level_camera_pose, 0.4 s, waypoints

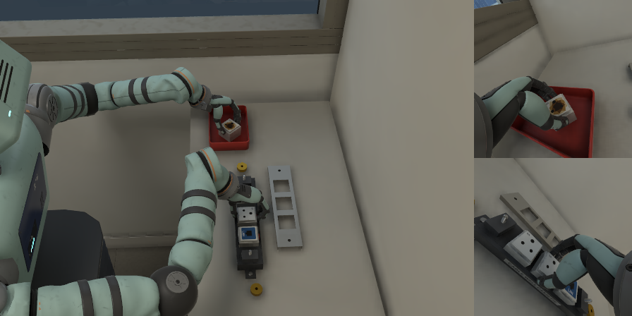R 32 970 701, 0 100 -2, 100 0 3, 40, tips 12 10 104, 18 62 105, 3 64 105. L -14 971 1000, 27 93 -25, -68 0 -74, 40, tips 13 -13 104, 19 -65 105, 3 -66 105. Base. Camera 1011, 0 74 67, 100 -1 0
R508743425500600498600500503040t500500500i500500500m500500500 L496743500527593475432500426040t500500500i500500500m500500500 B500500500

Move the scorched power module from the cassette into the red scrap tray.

R508742425500600498600500503045t500498500i500502500m500503500 L497742500527593474432500426045t500503500i500497500m500497500
